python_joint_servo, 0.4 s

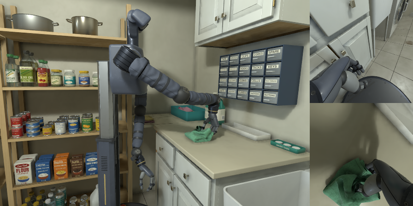R joints 55 -13 -59 40 42 -90 22, 506 68 945, -62 -26 -74, 68 29 -67, 23, tips 15 28 124, 21 66 125, 4 65 125, -12 66 122, -28 68 109. L joints -3 2 -84 41 -72 -30 143, 139 -68 612, -13 -35 -93, -98 18 7, 25, tips 15 -27 124, 21 -67 125, 4 -67 125, -12 -67 122, -28 -69 109. Torso joints 877. Base. Camera 288 -1078 1286, -9 99 -13, 100 10 1
right.servo_j([0.960, -0.222, -1.038, 0.701, 0.736, -1.564, 0.388])
right.gripper.move(0.023)
right.move_thumb(0.015, 0.028, 0.124)
right.move_index(0.021, 0.066, 0.125)
right.move_middle(0.004, 0.065, 0.125)
right.move_ring(-0.012, 0.066, 0.122)
right.move_little(-0.028, 0.068, 0.109)
left.servo_j([-0.047, 0.026, -1.467, 0.720, -1.260, -0.522, 2.497])
left.gripper.move(0.025)
left.move_thumb(0.015, -0.027, 0.124)
left.move_index(0.021, -0.067, 0.125)
left.move_middle(0.004, -0.067, 0.125)
left.move_ring(-0.012, -0.067, 0.122)
left.move_little(-0.028, -0.069, 0.109)
torso.move(0.877)
base.move(0.000, 0.000, 0.000)

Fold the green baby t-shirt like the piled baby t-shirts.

right.servo_j([0.955, -0.210, -1.042, 0.735, 0.723, -1.546, 0.394])
right.move_thumb(0.015, 0.027, 0.125)
right.move_index(0.021, 0.065, 0.125)
left.move_index(0.021, -0.066, 0.126)
left.move_little(-0.028, -0.069, 0.110)
